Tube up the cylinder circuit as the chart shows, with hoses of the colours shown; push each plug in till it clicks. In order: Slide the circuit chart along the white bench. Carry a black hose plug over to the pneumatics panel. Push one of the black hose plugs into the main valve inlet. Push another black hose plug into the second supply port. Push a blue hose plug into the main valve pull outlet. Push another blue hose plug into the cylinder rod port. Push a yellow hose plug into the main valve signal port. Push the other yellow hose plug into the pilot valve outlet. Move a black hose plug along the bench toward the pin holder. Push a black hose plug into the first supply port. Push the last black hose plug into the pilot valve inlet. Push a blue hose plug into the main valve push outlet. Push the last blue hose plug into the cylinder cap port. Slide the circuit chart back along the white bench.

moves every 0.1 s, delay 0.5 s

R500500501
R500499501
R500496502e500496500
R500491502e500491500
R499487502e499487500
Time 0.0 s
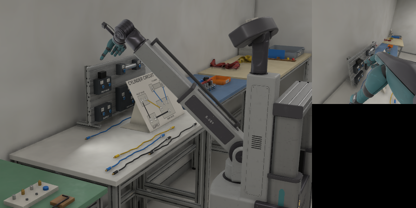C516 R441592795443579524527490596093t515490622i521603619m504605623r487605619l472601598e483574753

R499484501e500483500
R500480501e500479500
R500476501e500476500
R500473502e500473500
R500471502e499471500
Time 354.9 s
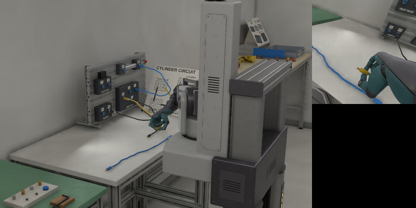C516 R503689801494590456410513540000t518539602i519558603m507533570r492529565l483531556e534637791

R482489521502518498500
R481488521503518497500
R481486520503518496500
R481484520502518496500
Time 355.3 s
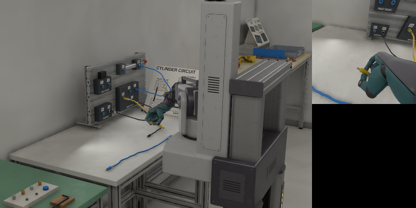C516 R495685810479585453422514561000t518539602i519558603m507533570r492529565l483531556e532636794

R480482520503517495500
R480481520503517495500
R480479519502517495500
R480477519502517494500
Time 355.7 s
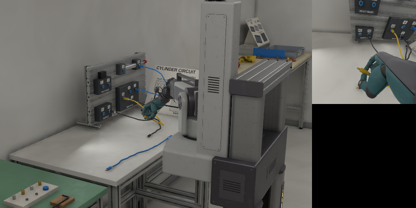C516 R487680819469587461442515580000t518539602i519558603m507533570r492529565l483531556e525631794

R479475519502517494500t502514492i503484489r500500498
R479475519501517495500
R481476518501517495500
R482477517500516495500
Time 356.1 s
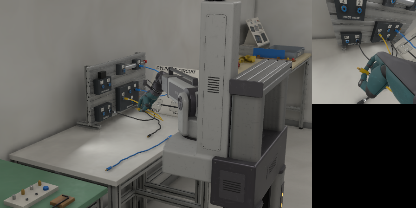C516 R479673829466590472466516593000t518539602i519558603m507533570r492529565l483531556e514623794

R482480516500514495500
R484483515500512495500
R487485513499511496500
R488487512499509497500
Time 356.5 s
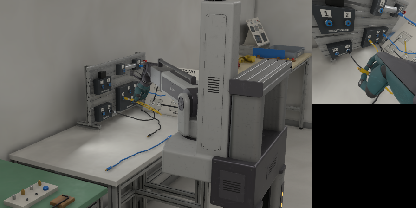C516 R470662838467593482492517598000t518539602i519558603m507533570r492528564l483531556e500612796

R490491510499508497500
R492493508499507497500
R494495506500504498500
R497497503
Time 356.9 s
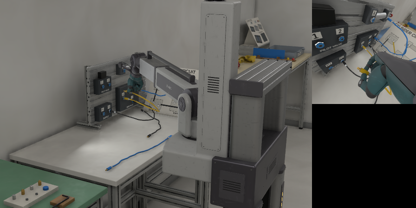C516 R463653845471595488515517597000t518539602i519558603m507533570r492528564l483531556e487604800

R499499500500500499500
hold
hold
hold
